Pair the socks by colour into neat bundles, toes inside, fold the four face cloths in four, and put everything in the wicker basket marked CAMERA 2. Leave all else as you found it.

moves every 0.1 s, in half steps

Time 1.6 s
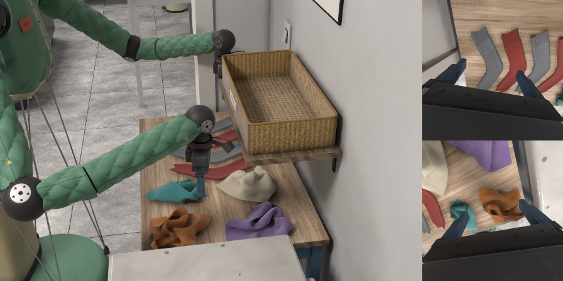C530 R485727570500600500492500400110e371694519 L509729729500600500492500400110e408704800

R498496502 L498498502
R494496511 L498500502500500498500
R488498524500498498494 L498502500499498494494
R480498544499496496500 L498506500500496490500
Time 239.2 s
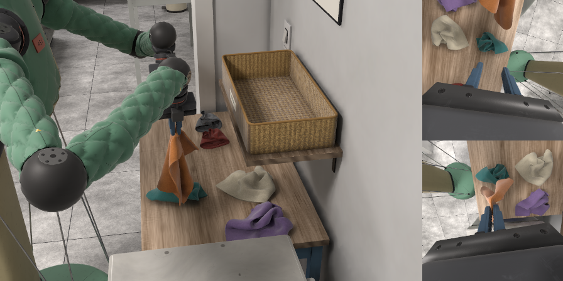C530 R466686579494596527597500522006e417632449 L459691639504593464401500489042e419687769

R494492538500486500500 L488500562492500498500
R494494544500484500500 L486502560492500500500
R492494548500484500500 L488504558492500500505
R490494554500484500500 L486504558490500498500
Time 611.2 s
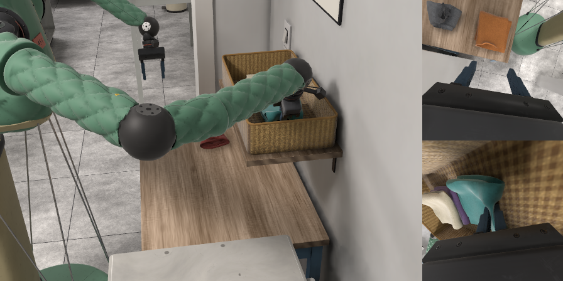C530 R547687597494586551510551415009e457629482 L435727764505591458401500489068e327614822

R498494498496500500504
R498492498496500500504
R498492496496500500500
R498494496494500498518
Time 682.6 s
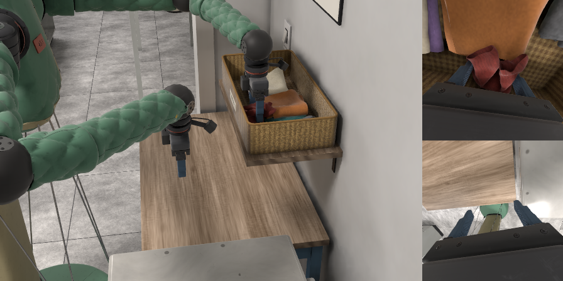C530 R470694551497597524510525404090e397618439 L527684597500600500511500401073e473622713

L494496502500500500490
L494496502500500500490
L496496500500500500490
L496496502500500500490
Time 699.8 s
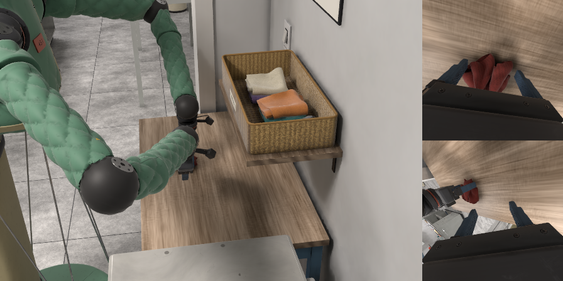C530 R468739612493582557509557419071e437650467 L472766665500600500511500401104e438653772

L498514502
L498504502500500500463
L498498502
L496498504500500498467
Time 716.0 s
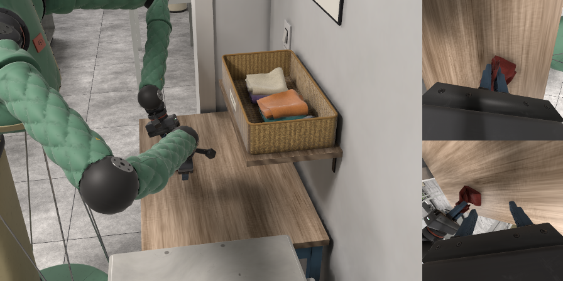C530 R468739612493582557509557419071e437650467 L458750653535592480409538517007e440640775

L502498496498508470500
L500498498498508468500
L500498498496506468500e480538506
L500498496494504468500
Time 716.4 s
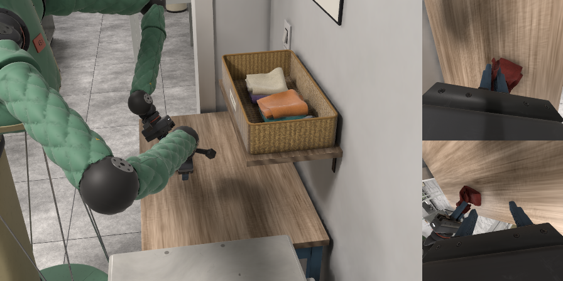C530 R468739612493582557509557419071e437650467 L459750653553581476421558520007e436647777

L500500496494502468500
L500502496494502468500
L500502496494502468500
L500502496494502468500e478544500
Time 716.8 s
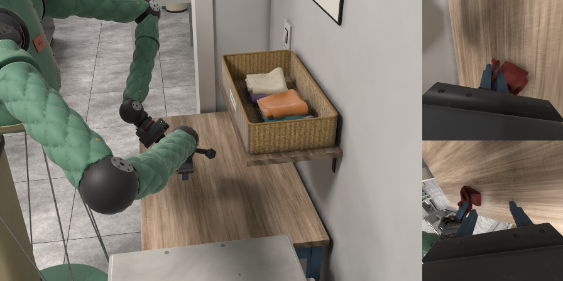C530 R468739612493582557509557419071e437650467 L460751651569566472436575518007e429658779

L498504496494502468500
L498506496494502466500
L498504496494502468500e480540494
L498502498496502474500
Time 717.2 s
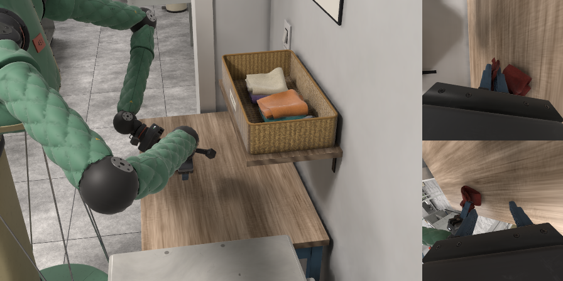C530 R469739612494582557509557419071e437650468 L460752650582548469455588516007e424667778

L498500498496502482500
L498502500498500490500
hold
L498496500500500498500
hold
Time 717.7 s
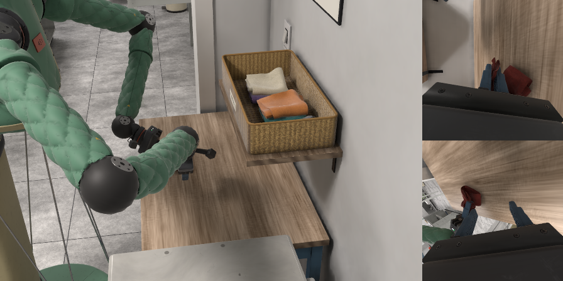C530 R469739612493582557509557419071e437650468 L460752650585543468460590515007e423670778

L498498500
hold
L498500498500498498500
L498502492500494498500
L496504486498490500500
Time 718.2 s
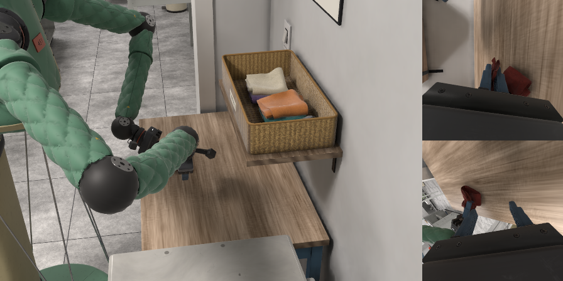C530 R468739612493582557509557419071e437650468 L460753649585542470460591515007e423672776

L494508484498488500500
L496510484500488500500
L496510486502488500500e512528468
L494512486500488500500e512526468
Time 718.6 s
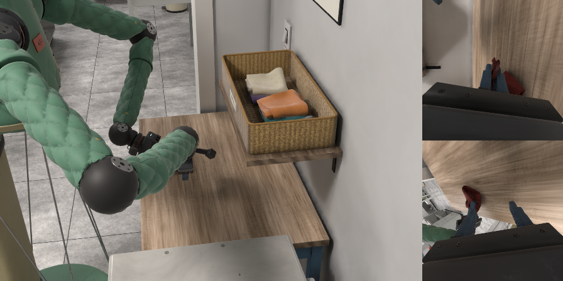C530 R468739612493582557509557419071e437650468 L459755646587543477459590511007e424678771

L494514488500490500500
L494512492500492502500
L496508496500494502500
L498502498500496500500
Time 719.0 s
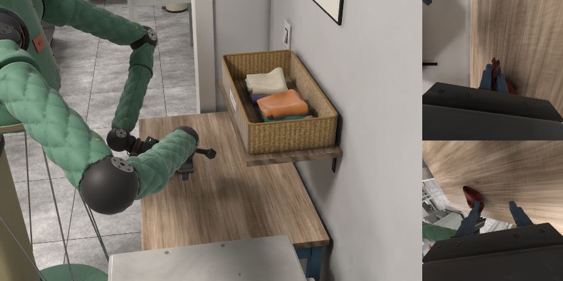C530 R469739612493582557509557419071e437650468 L459758643588544483457590508007e425683766

hold
hold
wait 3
L498498504
hold
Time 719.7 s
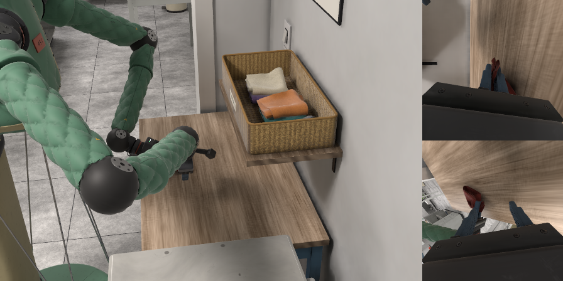C530 R469739612493582557509557419071e437650468 L459759643588544483457590508007e425683766

hold
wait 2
L496496500
L496496498500500500509
L498496496
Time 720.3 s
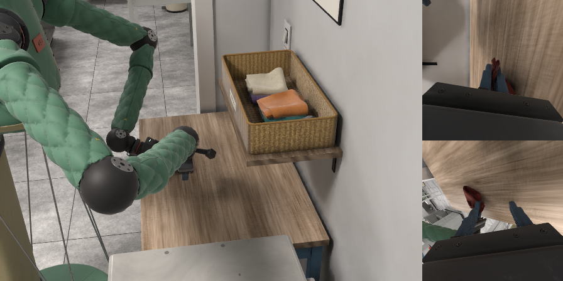C530 R469739612493582557509557419071e437650468 L458758643588544483457590508014e425683766

L498496494500500498520
L496496490
L492496484500500500505
L490496480
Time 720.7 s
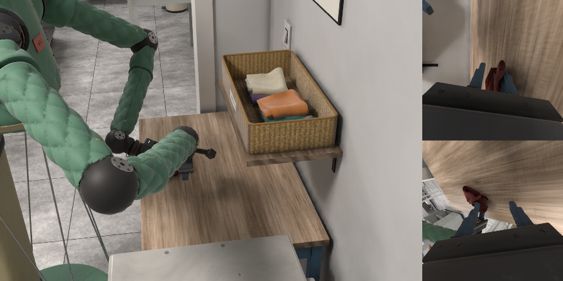C530 R469739612493582557509557419071e437650468 L458758640588544483457590509032e425685764

L488494480498500500503e512506480
L486492478
L486490480500498502503
L488490486502494508500
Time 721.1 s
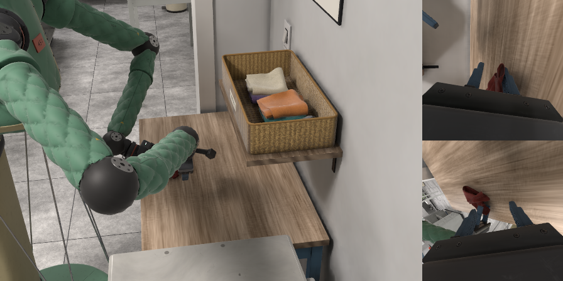C530 R469739612493582557509557419071e437650468 L455757636588545484456589508038e427687760

L488484490502492514504
L488476492502492518500
L488474496502492516500
L492478498502492512500
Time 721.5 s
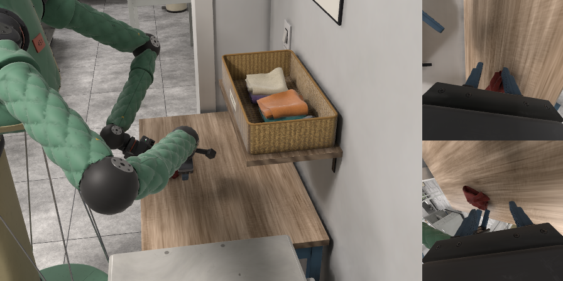C530 R469739612493582557509557419071e437650468 L453753634583555490445583506042e428688758

L494486500502496508500
hold
L498496502
hold
hold
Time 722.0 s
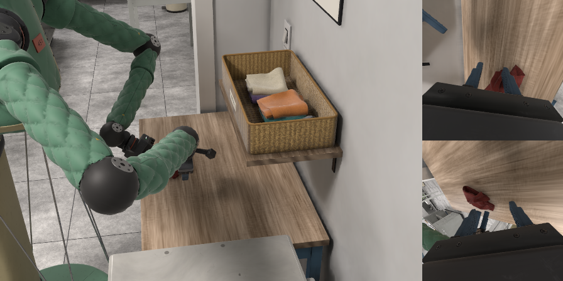C530 R469739612493582557509557419071e437650468 L453751634581558492443582506042e428687758

L500494504498494504504
L500492506498488510508e506496500
L502488510496482518500
L504484510496478522512
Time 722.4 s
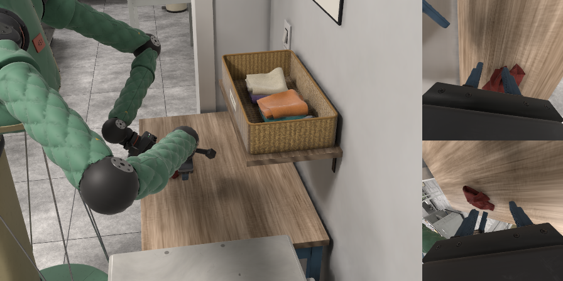C530 R469739612493582557509557419071e437650468 L454750635576565498435576498042e429688757

L502484512496478524500
L502484512496476526516
L502484514496476526500
L502484514496476524505
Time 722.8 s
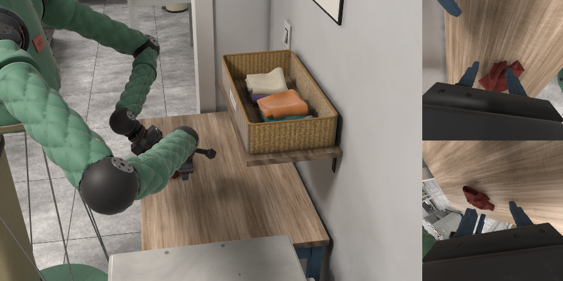C530 R469739612493582557509557419071e437650468 L454747638562578508423562484063e428689757

L504486514494476524500e502498500
L504488514494476526504
L504488512496476526500
L502488512496476524504
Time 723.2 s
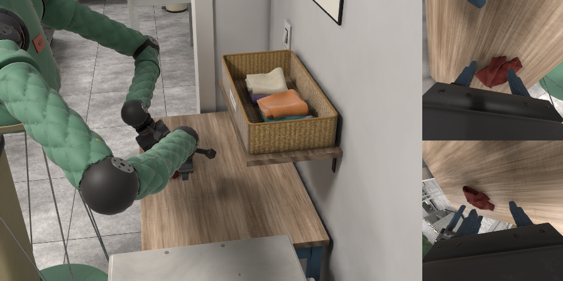C530 R469739612493582557509557419071e437650468 L456745640544589515418546468071e427689757

L502490512494474522500
L502492514494472520500
L502494514492472514500
L504494514490470510505
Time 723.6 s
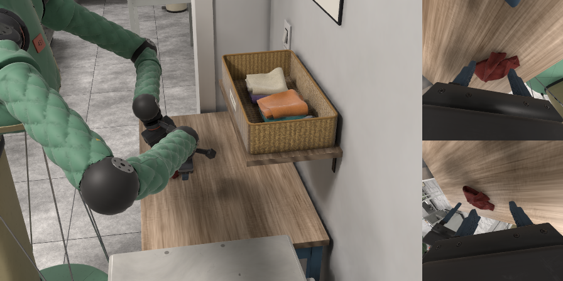C530 R469739612493582557509557419071e437650468 L457744643529594517421533449076e424692758

L502494514488468508500
L502492514490468506500
L502494514490468506500
L502494514488468508505e484508508
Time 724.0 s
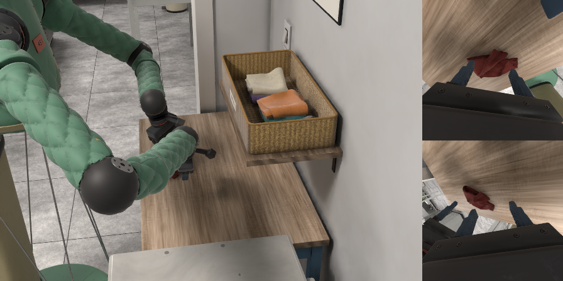C530 R468739612493582557509557419071e437650468 L458743645520597515434524429081e419696759

L502496514488468508500e482508508
L504494514490468508500
L502496514490468508500
L500496514488468508505
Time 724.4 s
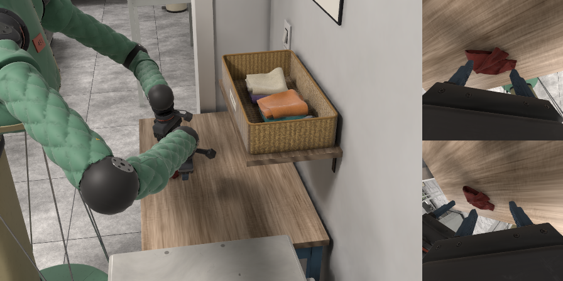C530 R469739612493582557509557419071e437650468 L458742648510599510452514413086e415698761

L502496514488468508500
L502496514490468508500
L502496514490468506500
L500496514490468506504
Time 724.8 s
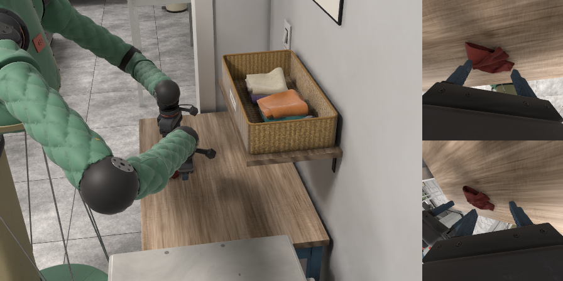C530 R469739612493582557509557419071e437650468 L459742651503600504474505404090e409701763

L502496512492474506500
L500498508494482504500
L500498506496490502500
hold
